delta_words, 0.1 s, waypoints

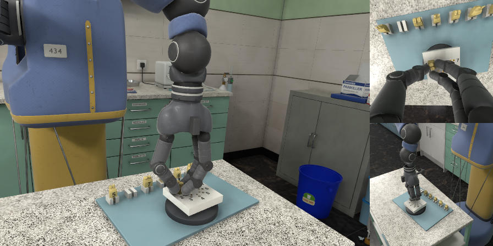R 8 267 489, -1 100 -1, 91 1 42, 3, tips 0 -14 176, 15 16 178, -15 5 175. Base. Camera 1201, 2 27 96, 100 -6 0

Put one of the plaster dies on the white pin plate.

R tipaway 0 close 3t500505498i500490496m500500500 B500500500
